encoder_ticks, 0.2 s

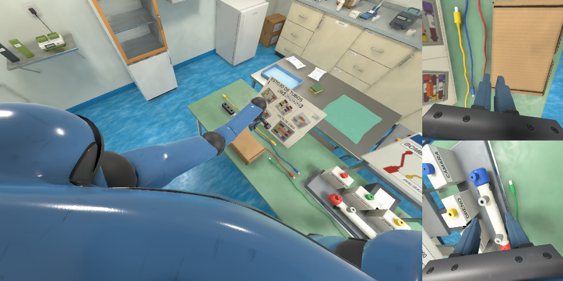R joints 79 16 101 11 -100 -119, 215 -700 1034, 24 -24 -94, -65 68 -34, 46. L joints -27 44 47 3 -83 70, 635 -77 981, 11 -11 -99, -69 71 -16, 12. Torso joints 806. Base. Camera 90 17 1714, 46 15 -88, 31 -95 0
2947,2232,3197,2170,908,688,46,1745,2543,2588,2084,1108,2849,12,806,0,0,2048

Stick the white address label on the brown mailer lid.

2947,2231,3201,2170,907,689,46,1746,2542,2589,2084,1108,2848,12,806,-7,-32,2099
